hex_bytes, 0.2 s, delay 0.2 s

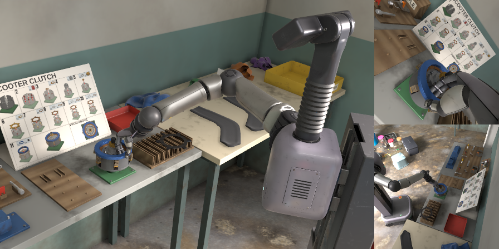R -137 816 1297, -1 100 0, -74 -1 67, 13, tips 13 26 105, 20 52 106, 5 52 105, -9 36 47. Base. Camera 919, 5 47 88, 100 -10 0

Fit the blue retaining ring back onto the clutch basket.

8017DC7368008008009AF7FF7897FF80188880080088A8018007F3834800800800
